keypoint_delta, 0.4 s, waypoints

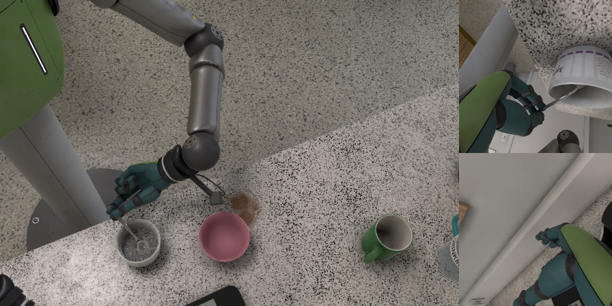R -107 651 12, 99 15 5, -2 42 -91, 96, tips 15 -12 123, 21 106 124, 4 106 125, -13 107 122, -28 104 102. L -179 867 297, -75 9 -66, 32 -82 -47, 0, tips 14 -39 123, 24 -52 125, 5 -51 125, -10 -43 56, -22 -42 51. Camera 954, 5 89 45, 100 -6 0

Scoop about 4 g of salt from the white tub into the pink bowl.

R500500500 L501507500499498500502501497t499488495i498505498m500506497r500500500l500500500
